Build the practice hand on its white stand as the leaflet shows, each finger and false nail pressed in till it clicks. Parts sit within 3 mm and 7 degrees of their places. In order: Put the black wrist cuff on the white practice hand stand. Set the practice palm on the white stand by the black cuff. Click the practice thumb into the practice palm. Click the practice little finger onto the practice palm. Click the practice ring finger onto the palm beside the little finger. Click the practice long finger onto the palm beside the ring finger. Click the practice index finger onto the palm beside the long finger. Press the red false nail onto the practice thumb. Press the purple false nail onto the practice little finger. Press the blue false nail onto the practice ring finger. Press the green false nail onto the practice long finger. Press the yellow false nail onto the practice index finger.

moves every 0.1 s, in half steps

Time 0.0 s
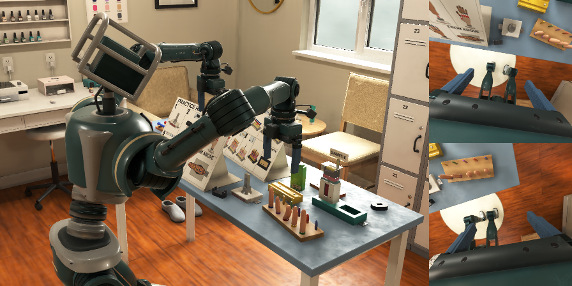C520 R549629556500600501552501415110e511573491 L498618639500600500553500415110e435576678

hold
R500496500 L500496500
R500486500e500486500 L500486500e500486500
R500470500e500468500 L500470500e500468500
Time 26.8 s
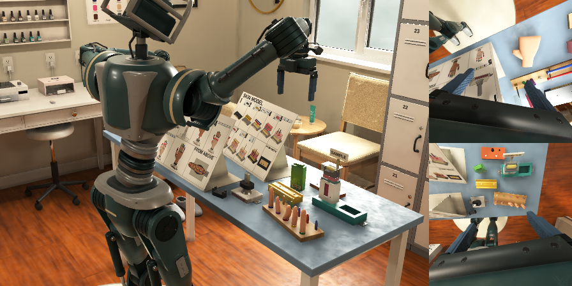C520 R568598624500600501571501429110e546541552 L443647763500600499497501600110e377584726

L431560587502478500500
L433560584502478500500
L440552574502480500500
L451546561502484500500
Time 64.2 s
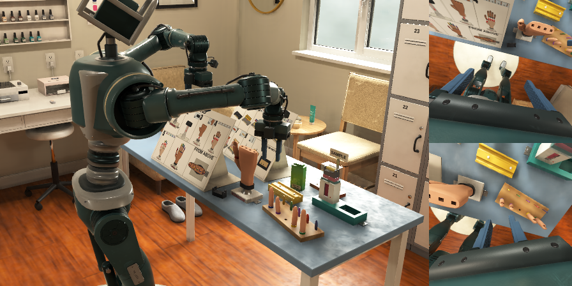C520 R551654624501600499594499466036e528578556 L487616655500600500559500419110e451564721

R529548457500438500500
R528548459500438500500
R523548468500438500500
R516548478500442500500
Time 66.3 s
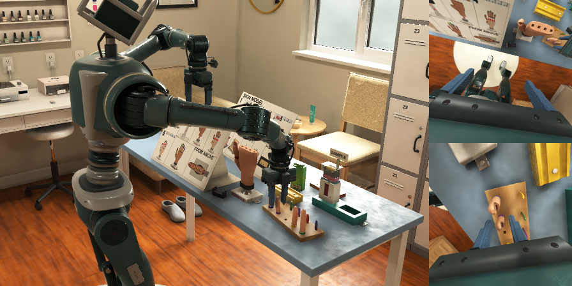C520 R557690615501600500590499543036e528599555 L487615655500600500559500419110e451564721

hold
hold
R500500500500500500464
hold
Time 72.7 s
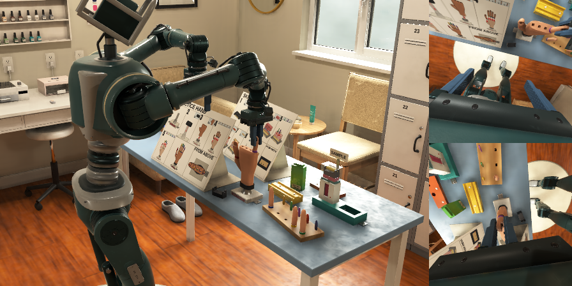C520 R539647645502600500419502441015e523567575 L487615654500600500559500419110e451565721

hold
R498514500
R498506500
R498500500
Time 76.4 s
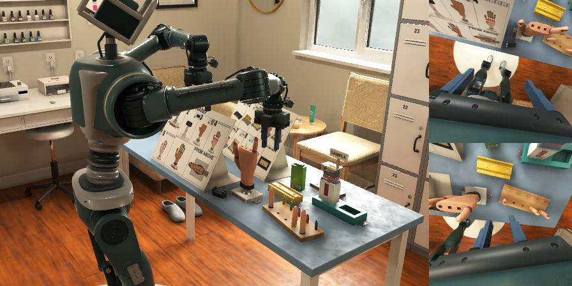C520 R550646628500600501586500449036e527575558 L488615655500600500559500419110e451564721

R512576483500436500500
R512582485500438500500
R507584489500438500500e504540504
R503568494500438498500
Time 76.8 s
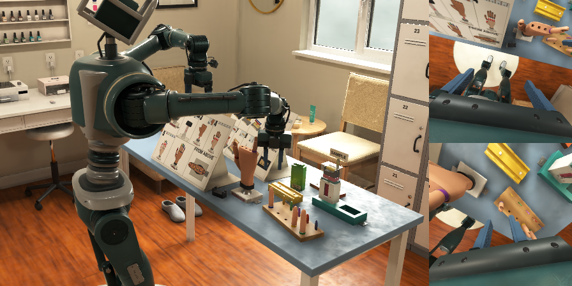C520 R552663625500600500600500494036e529585557 L487616655500600500559500419110e451564721

R500546498500440498500
R500530500500446500500
R502524500500456500500
R500518500500468500500
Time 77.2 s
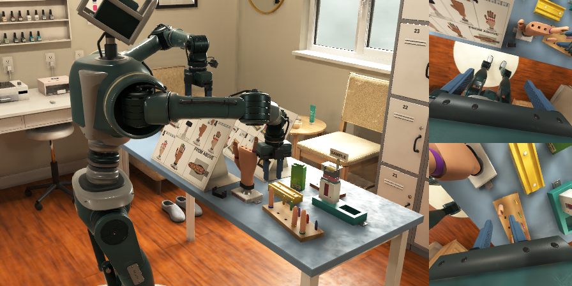C520 R553672625501600500594500533036e529590558 L487615655500600500559500419110e451564721

R500512500500478500500
R500506502500488500500
hold
hold
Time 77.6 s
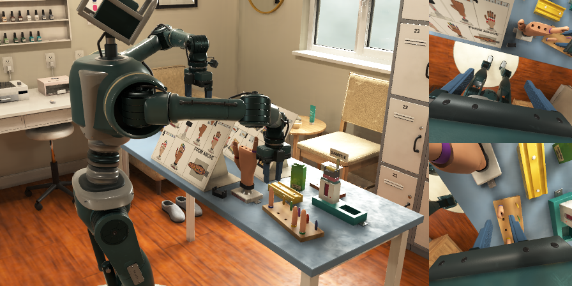C520 R553673625500600500590500543036e529591559 L487615655500600500559500419110e451564721

hold
R500514500500500498500
R500528500e499506506
R498540500500502500500
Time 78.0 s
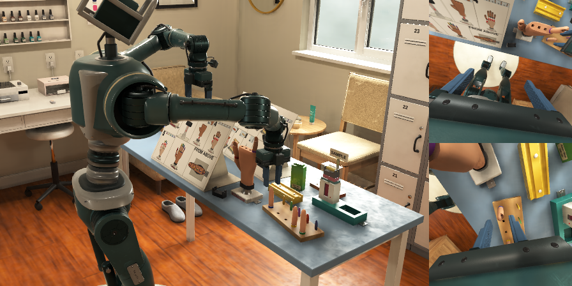C520 R553677625501600500590499543036e529592559 L487615655500600500559500419110e451564721

R500542500
R500540500
R500532500
R500522500
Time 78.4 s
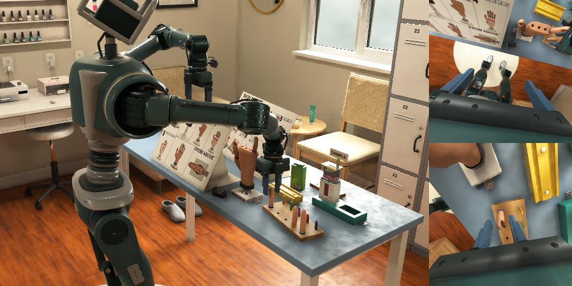C520 R552685625501600500591499542036e528597561 L487615655500600500559500419110e451564721

R500514500
hold
hold
R500500500500500500464
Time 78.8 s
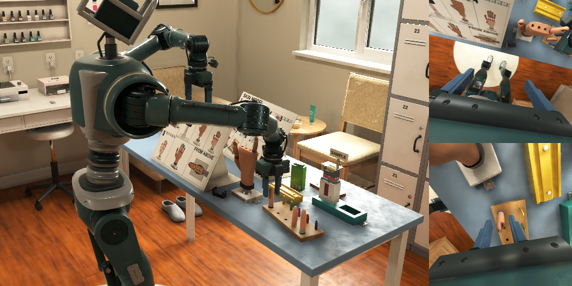C520 R552686625501600500591499542036e528598562 L487615655500600500559500419110e451564721

hold
hold
hold
hold
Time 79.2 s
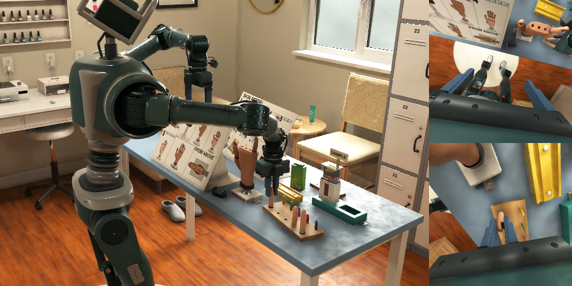C520 R552686625501600500591499542016e528598562 L487615655500600500559500419110e451564721

hold
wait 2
R500478500500510500500
R500458500500522502500
R500446500500538502500
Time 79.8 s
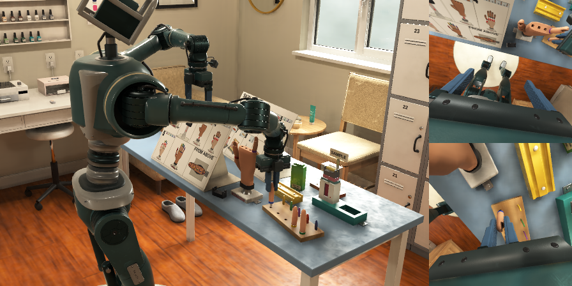C520 R553682625501600500594499535016e529595560 L487616655500600500559500419110e451564721

R500446500500552500500e503466492
R500444500500560500500e501460492 Le496496502
R500442500500562500500
R500440500500562500500
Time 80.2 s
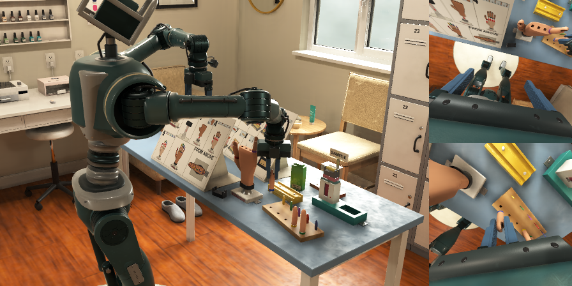C520 R552670625500600500600500493016e529588558 L488615655500600500559500419110e451564721

R500442500500564502500
R498440500500564502500
R500440500498564500500e496464496
R498438502498564500500e496462500
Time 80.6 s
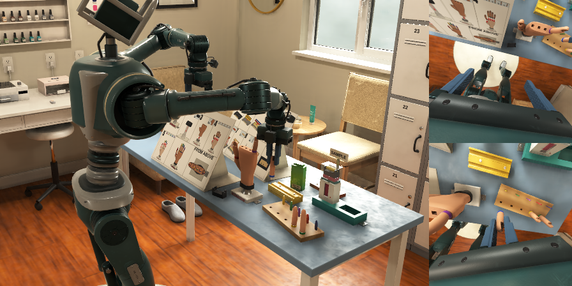C520 R552655625500600500582500443016e528581556 L487615655500600500559500419110e451564721

R495436506500564500500e494460497
R491422513500564500500e492456501
R486408523500564500500e491452513
R479398532500564500500e486444519
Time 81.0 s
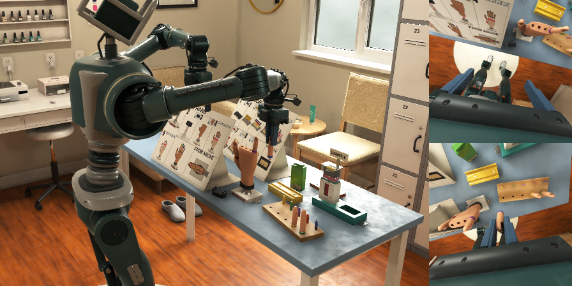C520 R550637629500600501546501411016e527572557 L487616655500600500559500419110e451564721

R476396534500564500500
R476406536500564500500
R476426536500564500500
R476458536500564500500
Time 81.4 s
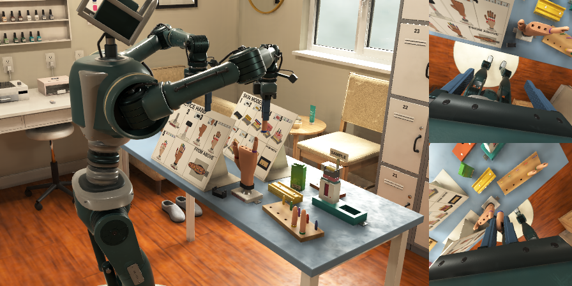C520 R544619637500600501500501400016e523561563 L487615655500600500559500419110e451564721

R476484536500564500500e487476529
R476496534500566498500
R476500536502566498500
R476500536502564498500
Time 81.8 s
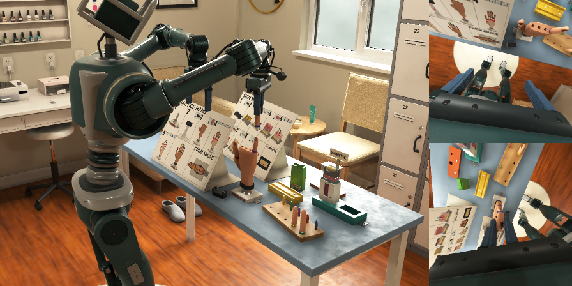C520 R539618644501600502453502412016e521557569 L487615655500600500559500419110e451564721

R478502534500562500500
R478516534500562500500e488490535
R479536530500556498500
R486560519502536498500
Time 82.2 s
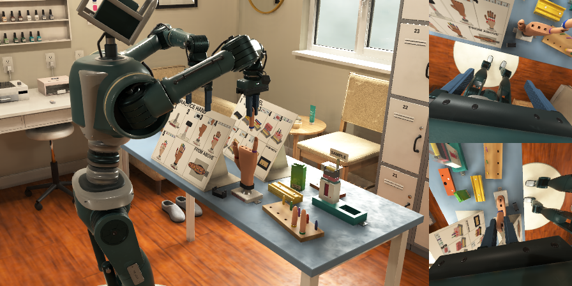C520 R535621650502600501423502436016e519555576 L487615655500600500559500419110e451564721

R495578508502514500500
R502570500
R500550500500500500500
R498524500
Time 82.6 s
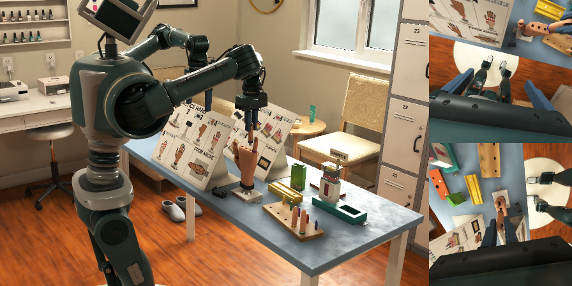C520 R534636651502600502419502441016e521562578 L488616655500600500559500419110e451564721

hold
hold
hold
hold
R502504498498500502500
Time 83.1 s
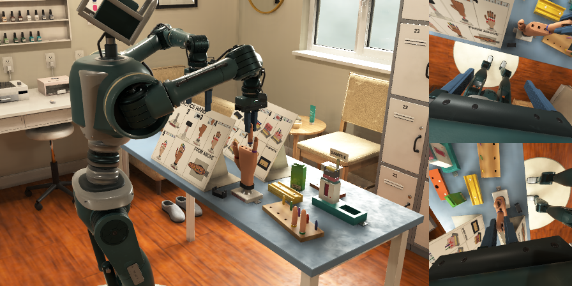C520 R534636651502600501419502441016e521562578 L487615655500600500559500419110e451564721

R504508498498500504500
R502512498e499504506
R500510500e497498506
R500510500
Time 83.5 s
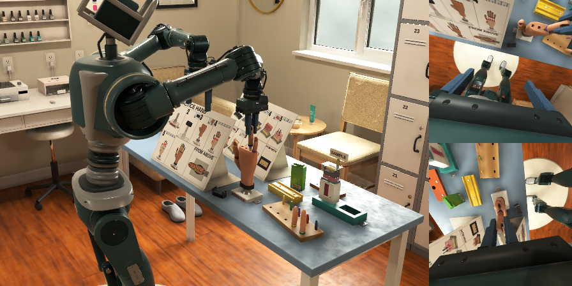C520 R535639651500600500419500441016e521563579 L487615655500600500559500419110e451564721

R500510500
R500512500
R500512500
hold
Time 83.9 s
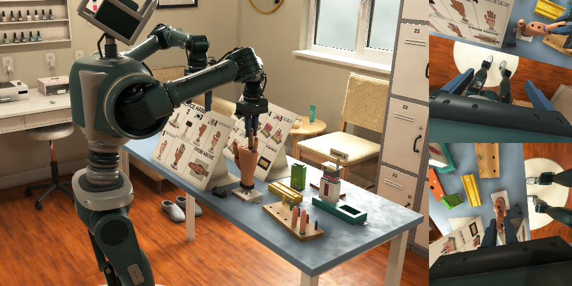C520 R535641651500600501419500441016e521564579 L487615655500600500559500419110e451564721

hold
hold
R500508500
R500516500
R500518500
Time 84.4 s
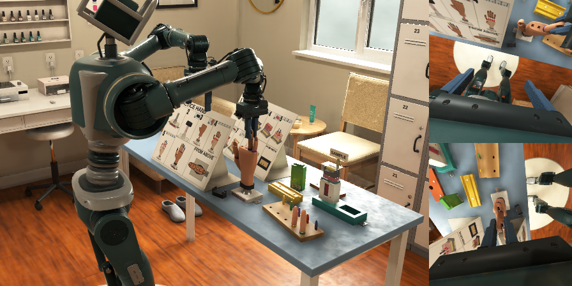C520 R535642651500600501419501441016e522565580 L487615655500600500559500419110e451564721

R500520500
R500522500
hold
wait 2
R500512500
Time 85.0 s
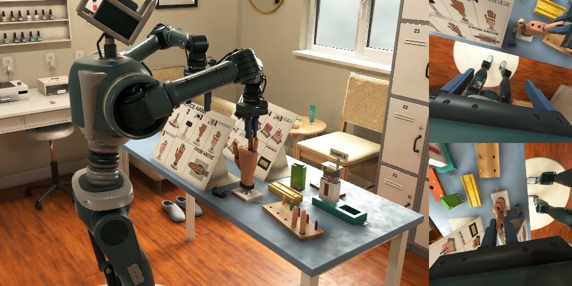C520 R535643651501600501419501441016e522565580 L487615654500600500559500419110e451564721

R500504500
R500498500
R500492498
R500490498
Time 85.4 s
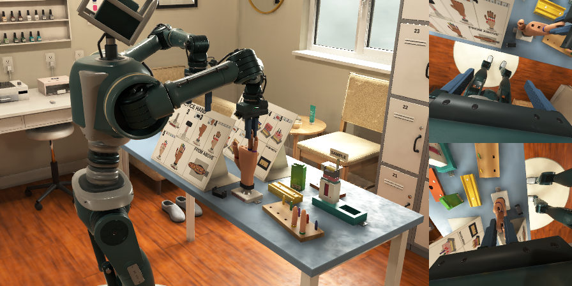C520 R535642651500600501419501441016e522565579 L488616655500600500559500419110e451564721

R500488500
hold
hold
hold
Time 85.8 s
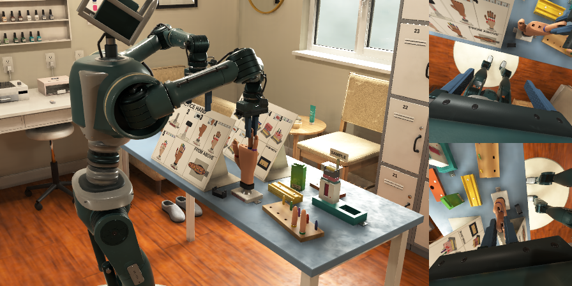C520 R535641651500600501419500441016e522565579 L488615655500600500559500419110e451564721

R500504500
R500510500498500500516
R500510500
hold
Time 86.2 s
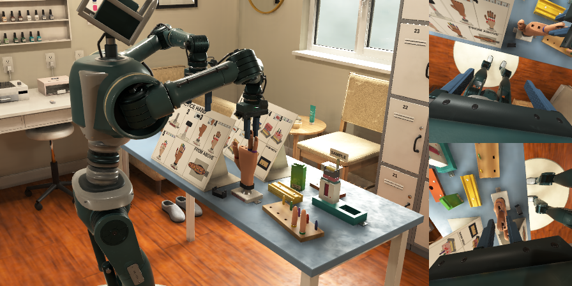C520 R535642651500600500419500441025e522565580 L487615655500600500559500419110e451564721

hold
R500496498
R498478498
R500458498502498502500
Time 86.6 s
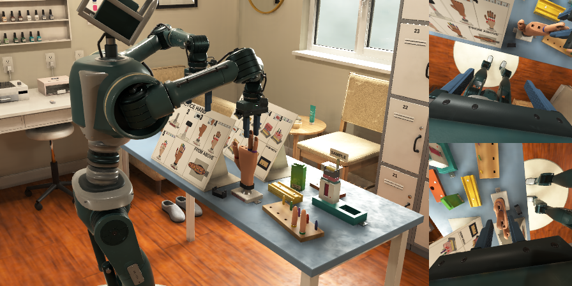C520 R535639651500600500419500441032e522564579 L487616655500600500559500419110e451564721

R507440489502486502500e494472479
R515434473500470500500
R522456458500454500500
R528486447500442502500
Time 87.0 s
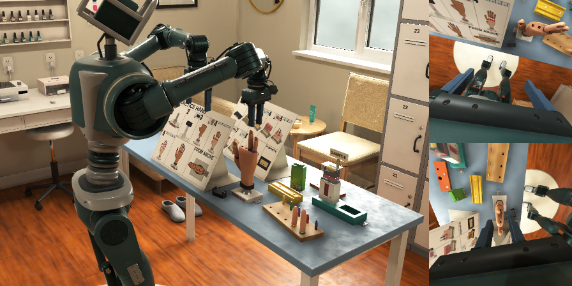C520 R538629644500600500437500422032e521560573 L487615655500600500559500419110e451564721

R532502443500438502500
R530504443500438500500e509508451
R530508443500436500500e507508452
R530516443500436500500
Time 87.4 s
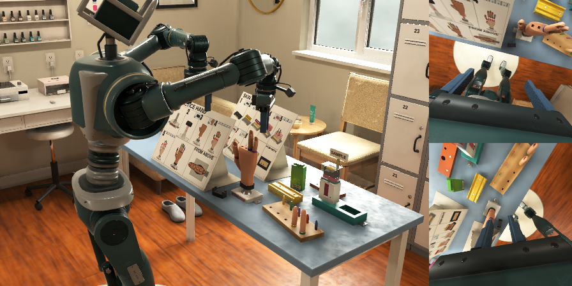C520 R545630632500600500480500402032e524562561 L487615655500600500559500419110e451564721

R532528443500438500500
R532536445500438500500
R530538445500438500500
R530538445498436500504e502522460
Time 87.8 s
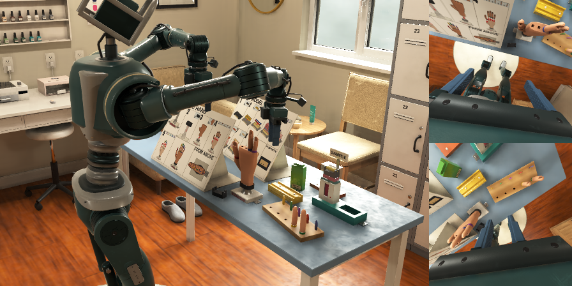C520 R552638619500600500526500403032e525569551 L487615655500600500559500419110e451564721

R530540443498436502500e500522462
R532538443500438502500e500524462
R530540445500438500500
R530538445500436500500
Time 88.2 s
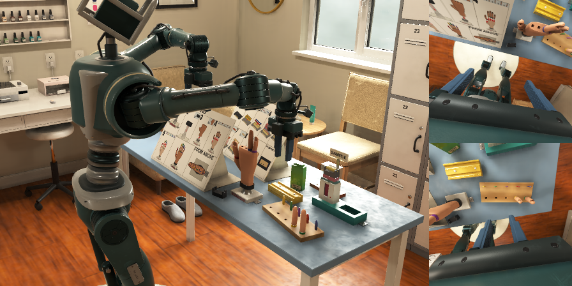C520 R559646607500600499567499426036e525574542 L487615655500600500559500419110e451564721

R530540445500436500500
R532538443502438500500
R532538443500438500500e493520469
R530538443500438500500e495518475
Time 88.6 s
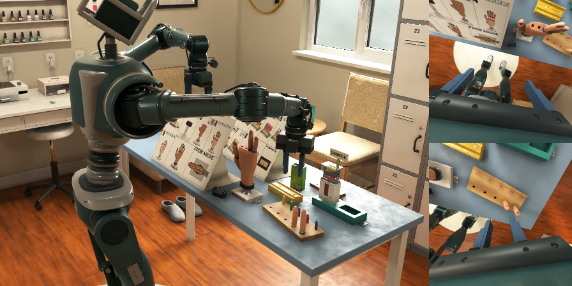C520 R566655595500600500593500464036e525580535 L487616654500600500559500419110e451564721

R530538445500436500500e494518477
R530540445500436500500
R527542451500438500500
R522546462500440500500
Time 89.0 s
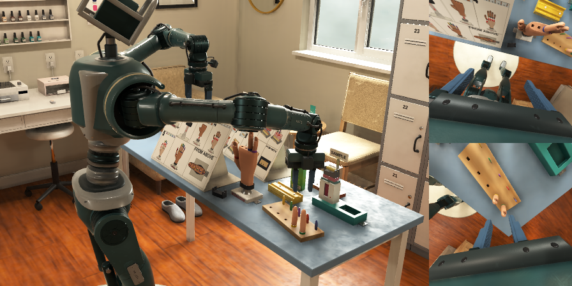C520 R572663583500600500599500510036e523585531 L487615655500600500559500419110e451564721

R512546477500446500500
R505544490500456500500
R502534498500468500500
R500524500500478500500
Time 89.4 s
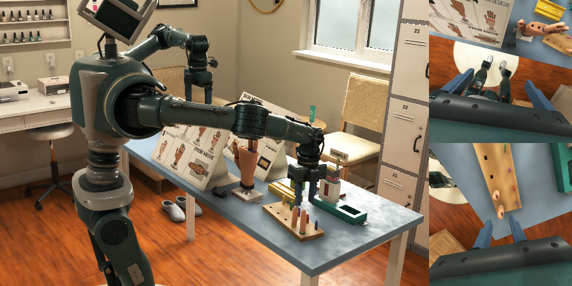C520 R573672581500600500592500539036e524590531 L487615655500600500559500419110e451564721

R500512502502488500500
hold
R500500500500500500500
hold
R500504500
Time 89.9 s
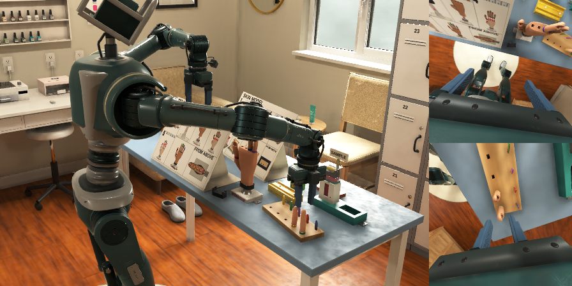C520 R573673581500600500591500542036e524591531 L487615655500600500559500419110e451564721

R500526498498500498500
R500548496e505516513
R500548496498498498500e505516513
R502534500e501512508
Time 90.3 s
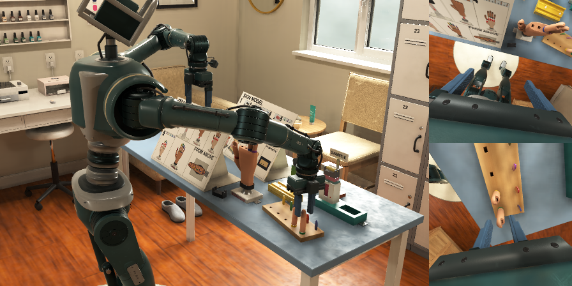C520 R573682581502600499590499543036e524593533 L487616655500600500559500419110e451564721

R500522500
R500514500
hold
hold
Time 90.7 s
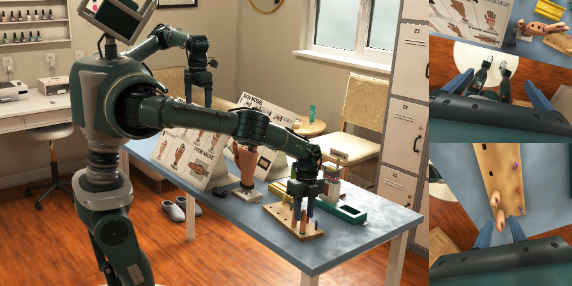C520 R573684581502600499590499543036e525595534 L487616655500600500559500419110e451564721

R500500500500500500464
hold
R500500500
hold
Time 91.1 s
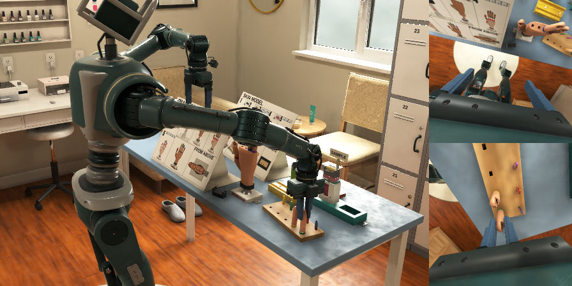C520 R573684581502600499590499543017e525595534 L487615655500600500559500419110e451564721

hold
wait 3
R500480500500512500500
R500456500500526500500
R500430500500540500500
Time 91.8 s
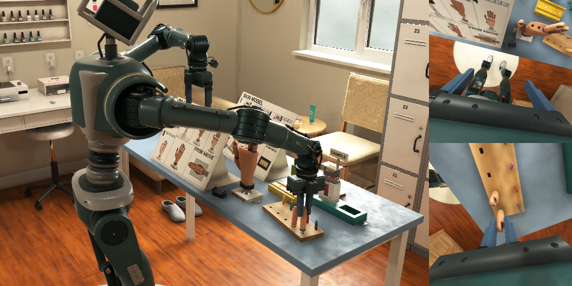C520 R573680581502600499594499535017e524593533 L488616655500600500559500419110e451564721

R498416500500552500500e494458483
R500406500500560500500e492452483
R498404500500564502500e493458487
R498404504500564502500e491460489
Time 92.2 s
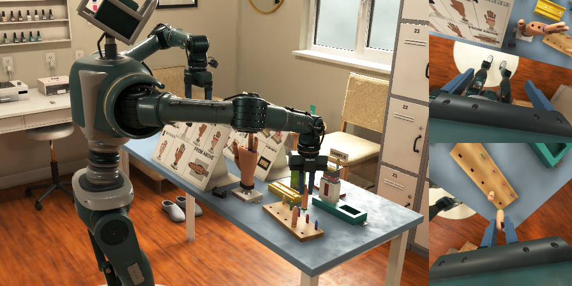C520 R573660581501600499600499492017e523584529 L487616655500600500559500419110e451564721

R495406510500566500500e494458497
R481420530498566502500
R468432555498566502500
R461442570500564500500
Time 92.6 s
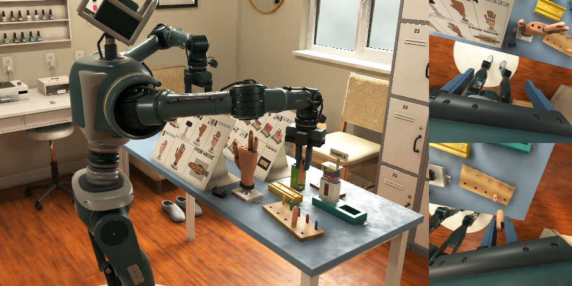C520 R569642587500600498584499446017e522576530 L487615654500600500559500419110e451564721

R458446578500564500500e506464539
R456448580500566500500
R455448582500568500500
R453446582500566500500
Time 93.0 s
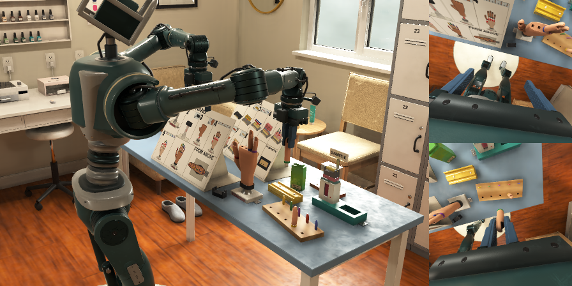C520 R560631605499600499549500413017e523568539 L487615655500600500559500419110e451564721

R456446580500566500500e498460554
R455446582502566498500e496458556
R455448582502566498500e494460560
R456450580500566500500e489462563
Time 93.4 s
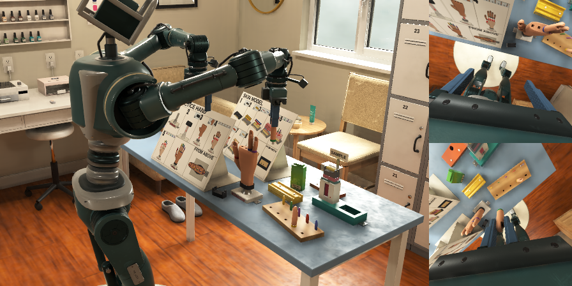C520 R550619622499600500502500400017e523560552 L487615655500600500559500419110e451564721

R456454580500566500500e487466565
R456468580502566500500e485472565
R458482580502566498500e483476569
R458492580500566498500e481482570
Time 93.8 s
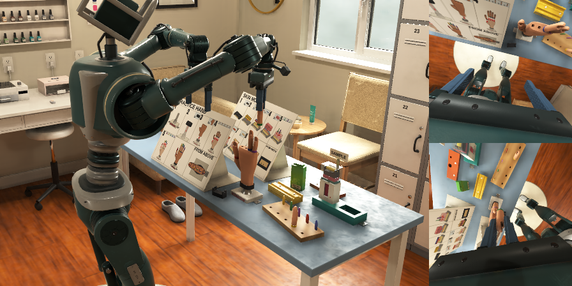C520 R541612638499600501460501408017e519553566 L487616655500600500559500419110e451564721

R458502580500564498500e481486570
R461530570502558500500e485498563
R468560557502548500500
R483582530500528500500
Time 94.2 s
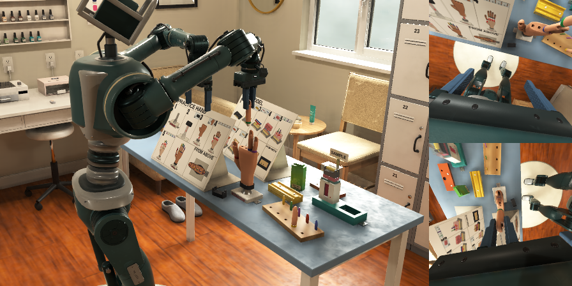C520 R531618655500600502422501438017e516553581 L487616655500600500559500419110e451564721

R497588510
R500574500
R500550498
R500524500
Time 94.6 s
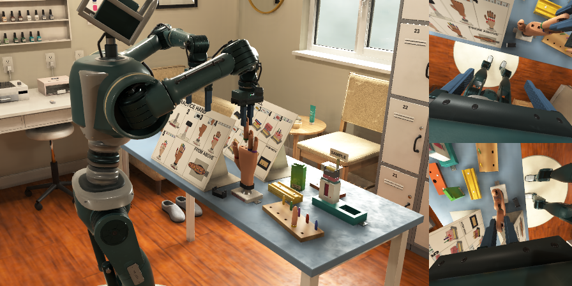C520 R531633656500600502419501441017e519560583 L488615655500600500559500419110e451564721

hold
hold
hold
R502506496
R503512494502498502500
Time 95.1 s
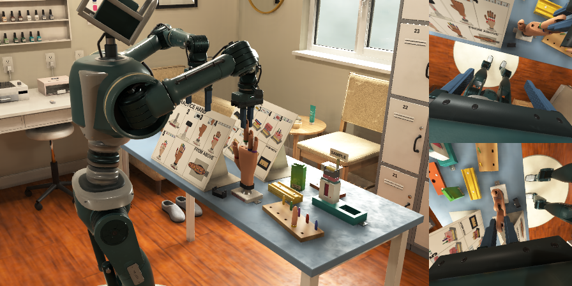C520 R531635656500600502419501441017e519560583 L487615655500600500559500419110e451564721

R502514496
R502510498
R500510500
R500510500
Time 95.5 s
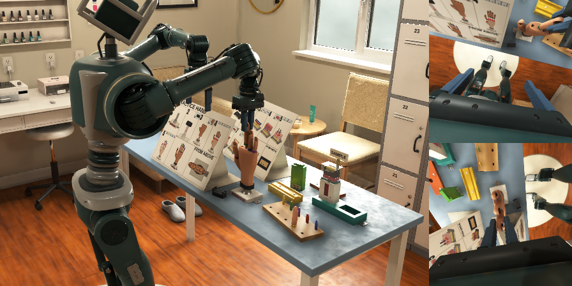C520 R531637656499600502420501441017e520562582 L487615655500600500559500419110e451564721

R500512500e497498506
R500510500e497498506
R500506500
hold
